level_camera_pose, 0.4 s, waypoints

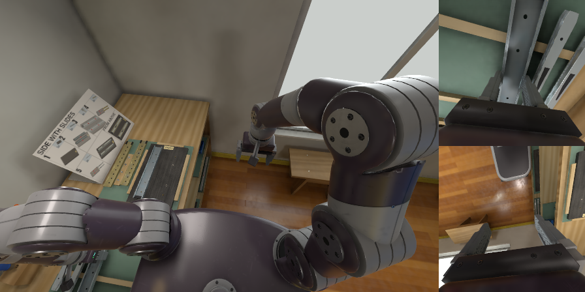R 121 557 319, 0 100 0, -99 0 15, 94. L -487 842 35, -1 100 0, -100 -1 8, 45. Base. Camera 890, 0 83 56, 100 0 0
R530639330500600500401500515094 L378710259499600500400499508045 B500500500

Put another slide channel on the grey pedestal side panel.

L378708259499600500400499508039
